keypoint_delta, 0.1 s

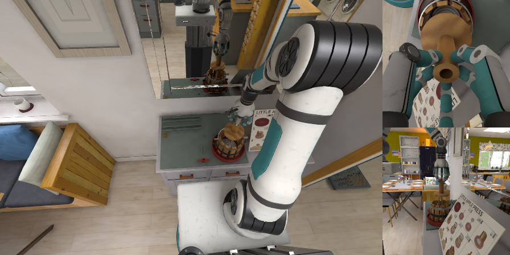R 250 691 505, 0 100 0, 44 0 90, 28, tips 0 -22 145, 21 -6 146, 13 18 145, -13 17 145, -22 -7 146. Base. Camera 1017, 0 83 55, 100 0 0

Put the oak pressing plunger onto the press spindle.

R499507502507500514494499487t500516492i476505486m485481486r514481486l524508486 B500500500
